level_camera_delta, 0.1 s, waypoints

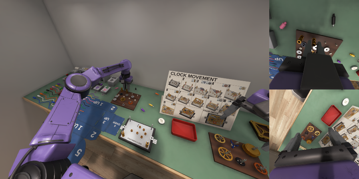R 340 274 133, 0 100 0, -44 0 90, 94. L -66 487 584, 0 100 0, 94 0 -34, 21. Base. Head 20 40. Camera 547, 0 65 76, 100 0 0

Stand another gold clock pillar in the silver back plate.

R500500500500500500500 L500507500500500500500 B501500499
